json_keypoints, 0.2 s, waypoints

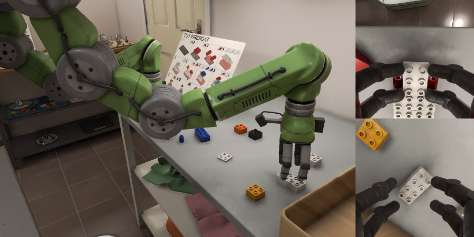R 464 -493 53, 0 0 -100, 80 60 0, 44, tips 18 -30 147, 18 29 147, -18 29 146, -18 -30 147. L 412 11 30, 1 1 -100, 15 99 1, 26, tips 18 22 130, 18 -20 130, -18 -20 130, -18 21 130. Base. Camera -69 -765 469, 54 72 -44, 78 -62 -7
{"right": {"points": [463.5, -493.4, 172.9, 438.2, -512.4, 52.9, 489.3, -474.5, 53.0], "thumb": [18.3, -30.1, 146.6], "index": [18.4, 29.4, 146.6], "middle": [-18.4, 29.4, 146.4], "ring": [-18.4, -30.0, 146.6]}, "left": {"points": [411.1, 10.3, 150.4, 415.6, 34.1, 30.6, 408.9, -11.2, 30.1], "thumb": [18.3, 22.0, 129.9], "index": [18.4, -19.8, 129.6], "middle": [-18.4, -20.3, 129.9], "ring": [-18.4, 21.1, 130.1]}, "base": [0.0, 0.0, 0.000]}

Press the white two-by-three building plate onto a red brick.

{"right": {"points": [463.6, -493.2, 172.9, 438.2, -512.3, 52.9, 489.5, -474.3, 52.9], "thumb": [18.3, -30.8, 146.8], "index": [18.4, 29.8, 146.6], "middle": [-18.4, 29.7, 146.5], "ring": [-18.4, -30.4, 146.6]}, "left": {"points": [410.5, 10.9, 144.9, 413.8, 27.4, 25.1, 409.2, -3.2, 24.7], "thumb": [18.3, 19.2, 128.8], "index": [18.4, -13.7, 126.0], "middle": [-18.4, -13.4, 126.9], "ring": [-18.4, 12.9, 126.2]}, "base": [0.0, 0.2, 0.000]}
